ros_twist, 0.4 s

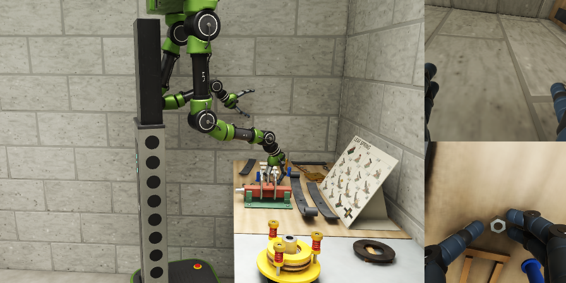R 468 -166 858, -3 0 -100, -100 -2 3, 25, tips 0 -22 146, 12 21 147, -12 21 147. L 487 219 1201, 99 0 -14, -14 0 -99, 126, tips 0 75 145, 12 -74 147, -12 -74 147. Base. Camera -294 -1599 1435, 29 93 -23, 96 -29 1

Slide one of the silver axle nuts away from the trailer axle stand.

right_twist: {linear: {x: 0.000, y: 0.000, z: -0.003}, angular: {x: 0.00, y: 0.00, z: 0.00}}
right_gripper: {position: 0.010}
right_thumb: {thumb_x: 0.000, thumb_y: 0.014, thumb_z: 0.000}
right_index: {index_x: 0.000, index_y: -0.016, index_z: 0.000}
right_middle: {middle_x: 0.000, middle_y: -0.016, middle_z: 0.000}
left_twist: {linear: {x: -0.001, y: 0.000, z: 0.000}, angular: {x: 0.00, y: 0.00, z: 0.00}}
left_gripper: {position: 0.126}
left_thumb: {thumb_x: 0.000, thumb_y: 0.000, thumb_z: 0.000}
left_index: {index_x: 0.000, index_y: 0.000, index_z: 0.000}
left_middle: {middle_x: 0.000, middle_y: 0.000, middle_z: 0.000}
cmd_vel: {linear: {x: 0.000, y: 0.000}, angular: {z: 0.000}}
